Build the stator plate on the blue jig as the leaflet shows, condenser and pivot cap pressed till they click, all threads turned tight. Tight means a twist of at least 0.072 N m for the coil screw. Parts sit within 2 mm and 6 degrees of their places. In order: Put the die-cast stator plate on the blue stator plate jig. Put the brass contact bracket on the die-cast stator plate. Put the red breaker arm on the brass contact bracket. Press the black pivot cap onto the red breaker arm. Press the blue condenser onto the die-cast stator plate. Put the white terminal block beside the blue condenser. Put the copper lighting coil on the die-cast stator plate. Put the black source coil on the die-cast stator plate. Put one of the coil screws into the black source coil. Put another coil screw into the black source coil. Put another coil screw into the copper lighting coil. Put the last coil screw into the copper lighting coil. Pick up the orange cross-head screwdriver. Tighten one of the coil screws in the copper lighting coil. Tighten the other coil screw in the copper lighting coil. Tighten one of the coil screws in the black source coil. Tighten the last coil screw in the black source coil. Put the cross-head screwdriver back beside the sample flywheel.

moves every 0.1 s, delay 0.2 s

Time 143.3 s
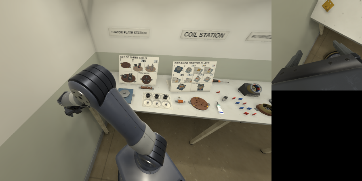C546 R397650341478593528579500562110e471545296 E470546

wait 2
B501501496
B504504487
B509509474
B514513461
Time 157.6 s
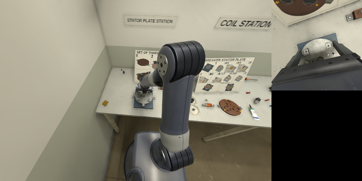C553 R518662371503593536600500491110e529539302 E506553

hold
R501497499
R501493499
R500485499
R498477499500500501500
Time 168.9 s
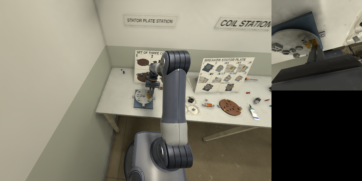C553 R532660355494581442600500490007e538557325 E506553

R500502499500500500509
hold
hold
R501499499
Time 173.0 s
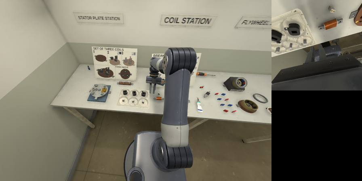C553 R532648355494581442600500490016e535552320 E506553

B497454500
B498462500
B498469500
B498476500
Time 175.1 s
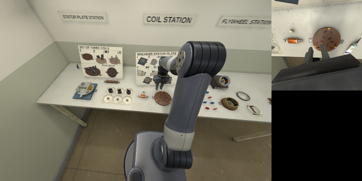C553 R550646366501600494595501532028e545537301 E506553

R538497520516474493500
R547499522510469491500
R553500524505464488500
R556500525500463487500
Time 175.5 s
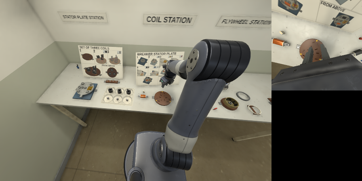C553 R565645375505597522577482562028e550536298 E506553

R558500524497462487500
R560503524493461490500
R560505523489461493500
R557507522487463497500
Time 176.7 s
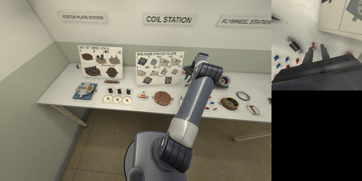C553 R620657397500600500461500592028e580574326 E506553

hold
hold
R500499499
hold
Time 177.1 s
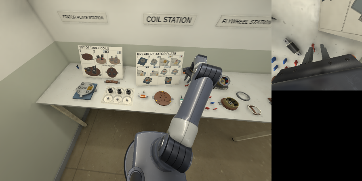C553 R620658397500600500461500592028e580574327 E506553

hold
R499499499
R498499499
hold
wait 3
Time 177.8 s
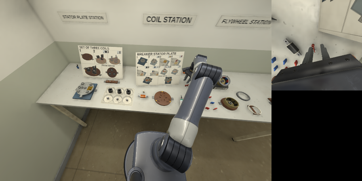C553 R619658397500600500461500592028e580574326 E506553

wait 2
R501501497
R502503495500502500500
R504507492500503500500
R505511491500503500500
R505514491500503500500
R504514494500503500500
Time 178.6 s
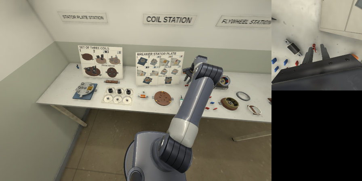C553 R621661395500600500464500593028e581574326 E506553

R502512496
R500509498
R499507499
R499504499
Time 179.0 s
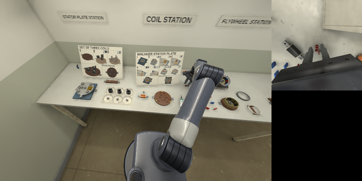C553 R622667393500600500467500594028e582575326 E506553

hold
hold
hold
R500499499500500500472
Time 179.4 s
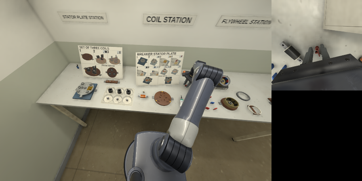C553 R622669393500600500467500594028e582576326 E506553

hold
hold
hold
hold
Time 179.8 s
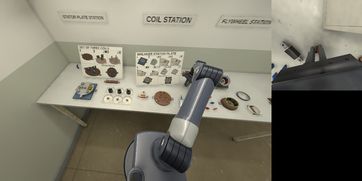C553 R622669393500600500467500594012e582576326 E506553

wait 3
R500497500
R500493500
R499485499
R499477499
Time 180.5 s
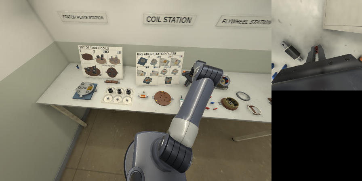C553 R622667393500600500467500594012e582576326 E506553

R499469499
R498464498501502499500
R493466494502508499500
R485472489504515499500
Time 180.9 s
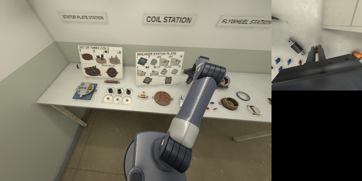C553 R622655393501600501468499595012e580569323 E506553

R475480482508524498500
R467487476511531498500
R461494471512535499500
R457498469513536501500
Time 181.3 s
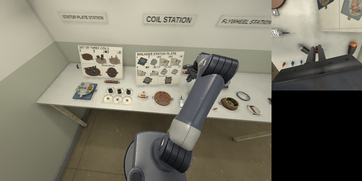C553 R612646386505599511501489599012e572552312 E506553

R460500470513534502500
R465501473512529503500
R475502480509521503500
R485502488505513503500
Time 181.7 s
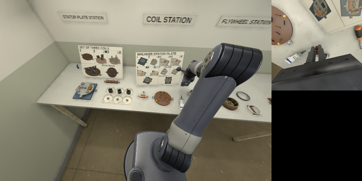C553 R595646374512596527547471583012e560538298 E506553

R493501495502506502500
hold
R500500499
hold
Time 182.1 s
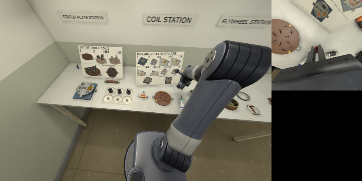C553 R591647371513595530558468575012e558536295 E506553

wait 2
B500501500
B501506500
B502513500
B503520500
B504526500
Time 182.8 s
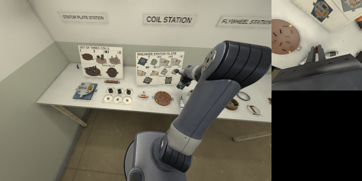C553 R591647371513595530558468575012e558536295 E506553

B504532500
B505538500
B506543500
B507549500
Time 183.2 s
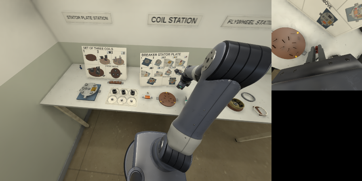C553 R591647371513595530558468575012e556536296 E506553

B508554500
B509559500
B509562500
B509565500
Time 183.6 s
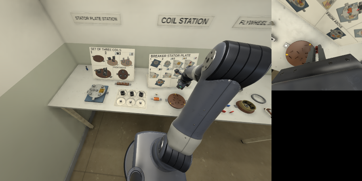C553 R591647371513595530558468575012e554536296 E506553

B509567500
B510569500
B511572500
B510572500
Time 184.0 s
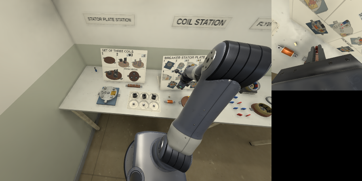C553 R591647371513595530558468575012e554536296 E506553

B510572499
B510571499
B510571500
B510569500
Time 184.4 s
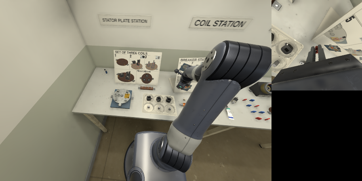C553 R591647371513595530558468575012e554536296 E506553

B510567500
B509563500
B508561500
B508556500
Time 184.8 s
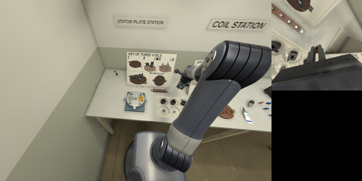C553 R591647371513595530558468575012e555536296 E506553

B507551500
B507547500
B506541500
B505534500
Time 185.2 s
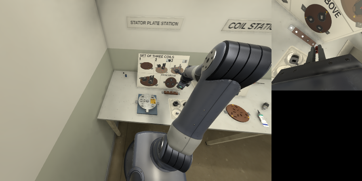C553 R591647371513595530558468575012e556536296 E506553

B504529500
B503522500
B502516500
B501509500
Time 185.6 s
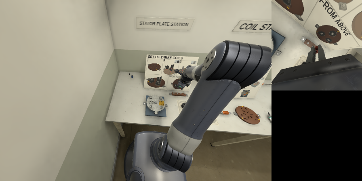C553 R591647371513595530558468575012e557536295 E506553

hold
hold
hold
hold
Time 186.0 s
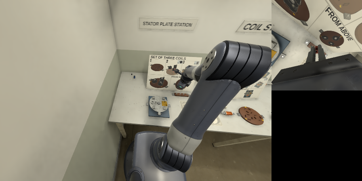C553 R591647371513595530558468575012e558536295 E506553

R496499496499504502500
R490498491498510504500
R481497482496520508500
R472497473494529511500
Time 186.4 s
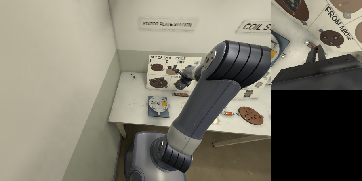C553 R590647370513595528562470573012e557536294 E506553

R462498466492536512500
R456499461490540512500
R456503460490540510500
R460507464490535508500
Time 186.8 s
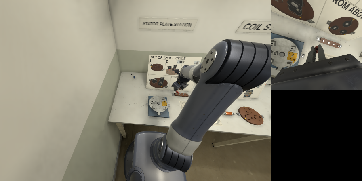C553 R576646358507599515591488538012e551532288 E506553

R469510472492527506500
R481511482495517503500
R491510491497509502500
R497507497499503501500
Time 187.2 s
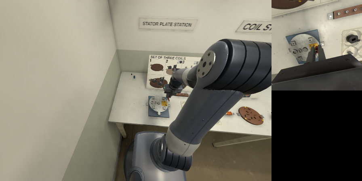C553 R561649344501600501600499494012e548531287 E506553

R500503500
hold
hold
hold
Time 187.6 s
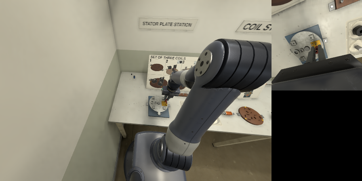C553 R560652343500600499599500489012e548532288 E506553

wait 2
R500503500
R499505501
R498506501500499500500
R498506501
R499505501
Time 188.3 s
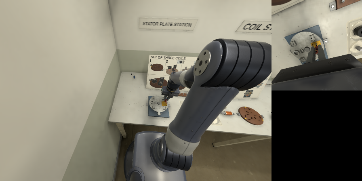C553 R559654344500600499599500490012e548532290 E506553

R500503500
R501503500
R501503500
R501503500
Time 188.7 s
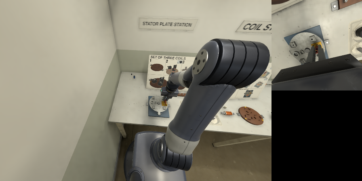C553 R559656344500600499600500490012e548533291 E506553

R500503500
R500503499
R500504499
R500506499
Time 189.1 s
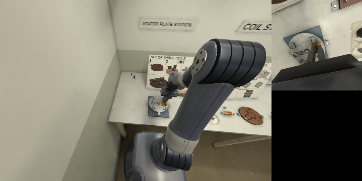C553 R559657344500600499600500490012e549533292 E506553

R500508499
R500507499
R501505499
hold
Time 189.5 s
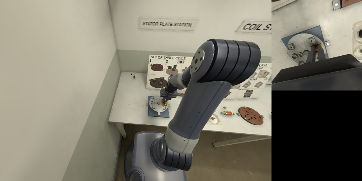C553 R559660344500600499600500490012e549535295 E506553

hold
R500501500500500500510
R500501500500500500507
hold
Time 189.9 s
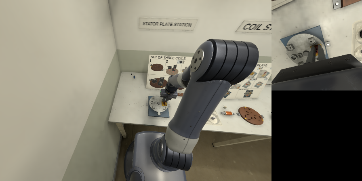C553 R559661344500600499600500490018e549535295 E506553

hold
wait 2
R501497499
R500493499
R499485500
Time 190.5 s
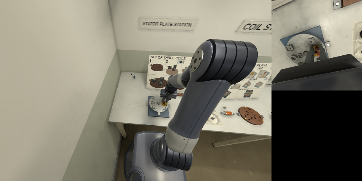C553 R559661344500600499600500490019e549535295 E506553

R497478502502500500500
R489474508505500500500
R479475514508500500509
R467480523513499500500
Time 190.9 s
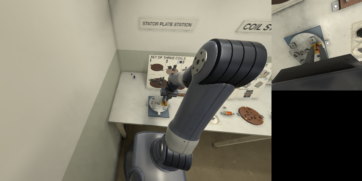C553 R558654345500600501600500490019e547532288 E506553

R458485530516499501500
R454490535516499502500
R454493540513499502500
R456496543508499502500
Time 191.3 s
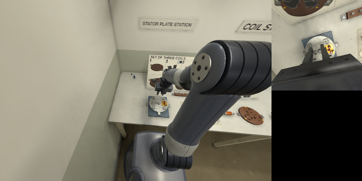C553 R543646356499598521600503491028e541530284 E506553

R458499546505499503500
R460500547503499503500
R460500548502499503500
R461501548
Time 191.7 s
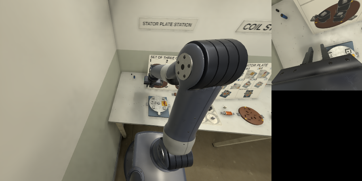C553 R524644375496595531600507493028e535534295 E506553

R464502548502500501500
R466504551503500500500
R469505552503500498500
R471506554503500497500
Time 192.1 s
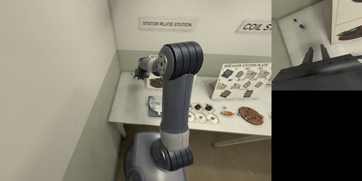C553 R507645396494594533599508494028e527545310 E506553

R472506554503500496500
R475508551503500496500
R478509545503500497500
R485513533502500498500
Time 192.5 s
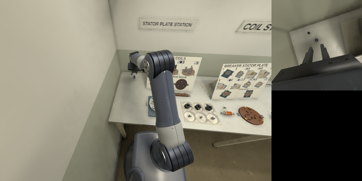C553 R492648421500593537600503494028e518562325 E506553

R490516521501500498500
R496518510
R499517503
R502512499
